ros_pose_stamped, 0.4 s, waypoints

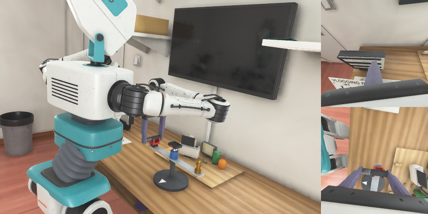R 305 -133 154, 1 0 -100, 98 -22 1, 89. L 507 318 330, 67 2 -74, 0 -100 -3, 0. Base. Camera -539 -774 600, 78 57 -26, 60 -79 9
right_pose: {position: {x: 0.3049, y: -0.1328, z: 0.1544}, orientation: {x: 0.781, y: 0.625, z: 0.002, w: 0.004}}
right_gripper: {position: 0.0888}
left_pose: {position: {x: 0.5067, y: 0.3181, z: 0.3300}, orientation: {x: -0.934, y: 0.005, z: -0.358, w: 0.012}}
left_gripper: {position: 0.0000}
base: {forward: 0.0000, left: 0.0000, turn_left: 0.000}

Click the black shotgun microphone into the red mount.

right_pose: {position: {x: 0.3049, y: -0.1326, z: 0.1442}, orientation: {x: 0.781, y: 0.625, z: 0.002, w: 0.002}}
right_gripper: {position: 0.0788}
